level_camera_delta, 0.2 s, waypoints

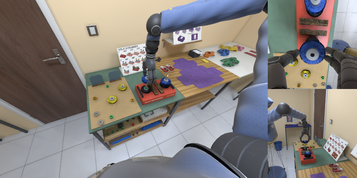R 106 473 556, 0 100 0, 33 0 -94, 80, tips 0 -52 176, 15 50 178, -15 51 178. Head -12 47. Camera 1453, 0 73 68, 100 0 0

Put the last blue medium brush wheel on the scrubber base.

R500505500500500500485t500516498i500487499m500486499
